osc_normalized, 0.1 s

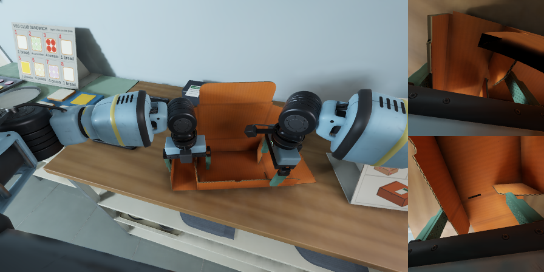R 506 -114 67, 8 2 -100, 97 21 8, 102. L 481 131 21, 0 -3 -100, 26 -96 3, 110. Base. Camera 173 17 492, 69 14 -71, 20 -98 0

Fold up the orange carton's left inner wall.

[0.000, 0.000, 0.000, 0.000, 0.000, 0.000, -0.86, 0.000, -0.010, 0.050, -0.055, -0.018, -0.004, -1.00, 0.000, 0.000, 0.000]
